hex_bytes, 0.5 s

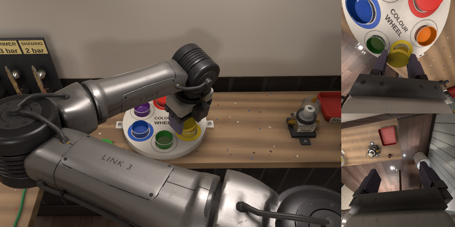R 496 327 546, 0 100 0, 100 0 4, 94. L 27 568 484, -8 99 9, 77 1 63, 49. Base. Camera 637, -1 75 66, 100 1 0

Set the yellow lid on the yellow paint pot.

8008008008008008000007EC86E889800800800821800800800
